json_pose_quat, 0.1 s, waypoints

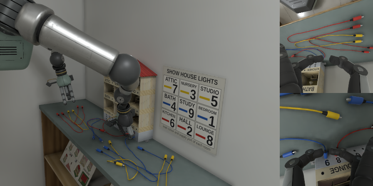R 527 -67 34, 21 23 -95, -13 97 21, 12, tips 0 -15 128, 23 102 130, 0 14 131, -23 101 130. L 371 333 130, 25 -8 -97, 25 97 -1, 12, tips 0 16 129, 23 -101 130, 0 -14 130, -23 -102 129. Base. Camera -3 -1067 542, 50 83 -25, 86 -51 4
{"right": {"position": [0.527, -0.067, 0.034], "rotation": [0.110, -0.053, 0.986, 0.113], "gripper": 0.012, "thumb": [0.000, -0.015, 0.128], "index": [0.023, 0.102, 0.130], "middle": [0.000, 0.014, 0.131], "ring": [-0.023, 0.101, 0.130]}, "left": {"position": [0.371, 0.333, 0.130], "rotation": [0.129, 0.125, 0.983, -0.023], "gripper": 0.012, "thumb": [0.000, 0.016, 0.129], "index": [0.023, -0.101, 0.130], "middle": [0.000, -0.014, 0.130], "ring": [-0.023, -0.102, 0.129]}, "base": [0.000, 0.000, 0.000]}

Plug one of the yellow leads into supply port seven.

{"right": {"position": [0.519, -0.071, 0.060], "rotation": [0.115, -0.052, 0.986, 0.114], "thumb": [0.000, -0.016, 0.129], "ring": [-0.023, 0.102, 0.130]}, "left": {"position": [0.383, 0.272, 0.130], "rotation": [0.126, 0.020, 0.992, -0.013], "index": [0.023, -0.103, 0.129], "middle": [0.000, -0.013, 0.130], "ring": [-0.023, -0.101, 0.130]}}
